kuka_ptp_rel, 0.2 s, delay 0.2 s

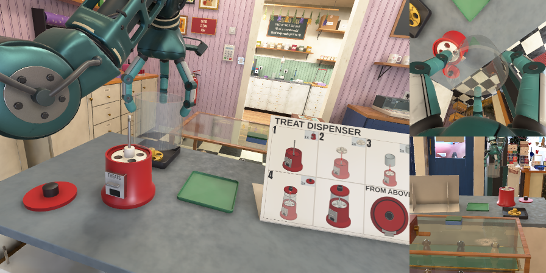R joints 35 41 98 23 -103 156, 517 -258 299, 0 0 -100, -100 -1 0, 103, tips 0 -62 153, 51 29 153, -52 30 153. Torso joints 818. Base. Camera 49 -312 410, 93 -10 -35, -6 -99 12

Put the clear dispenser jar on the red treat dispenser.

PTP_REL {A1 -4.87, A2 2.98, A3 -4.35, A4 -2.83, A5 2.31, A6 2.57}
GRIP(88.0)
